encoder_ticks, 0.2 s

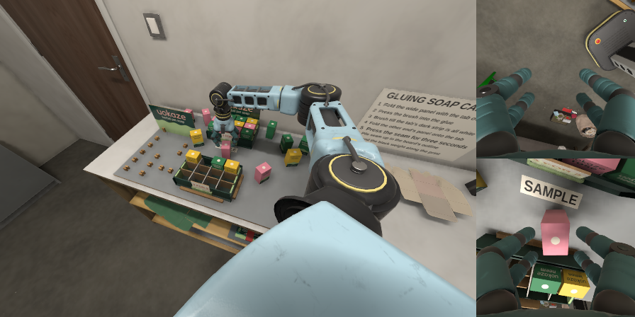R joints 81 64 -90 85 -93 81 -21, 506 -388 114, 0 0 -100, -75 -66 0, 49, tips 19 -33 131, 19 33 131, -19 33 131, -19 -33 131. L joints 96 85 -87 113 -86 98 -103, 403 390 239, 0 -1 -100, -65 -76 1, 58, tips 18 37 131, 19 -37 131, -19 -37 131, -19 37 131. Torso joints 718. Base. Head -46 50. Camera 107 -55 614, 44 -46 -77, -72 -70 0
2964,2775,1026,3012,985,2974,1814,49,19,-33,131,19,33,131,-19,33,131,-19,-33,131,3143,3016,1061,3328,1075,3166,880,58,18,37,131,19,-37,131,-19,-37,131,-19,37,131,718,0,0,2048,1525,2618

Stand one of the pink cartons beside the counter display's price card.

2953,2770,1012,3001,986,2950,1811,40,19,-28,131,19,28,131,-19,28,131,-19,-28,131,3144,3016,1062,3328,1076,3167,880,59,18,37,131,19,-38,131,-19,-38,131,-19,37,131,717,0,0,2048,1526,2618
